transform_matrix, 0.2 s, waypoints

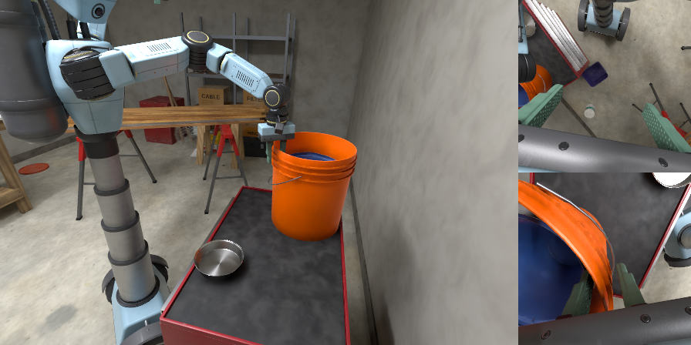R 500 -381 277, 3 -1 -100, -96 28 -3, 34. L 290 80 759, 0 0 -100, 0 100 0, 110. Camera 26 -1038 628, 47 76 -45, 86 -52 3
right matrix: -0.277 -0.960 0.031 0.500 -0.961 0.277 -0.012 -0.381 0.003 -0.033 -0.999 0.277; gripper: 0.034
left matrix: -1.000 0.000 0.000 0.290 0.000 1.000 -0.001 0.080 0.000 -0.001 -1.000 0.759; gripper: 0.110

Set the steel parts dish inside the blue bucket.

right matrix: -0.278 -0.960 0.032 0.499 -0.961 0.277 -0.013 -0.380 0.003 -0.034 -0.999 0.260
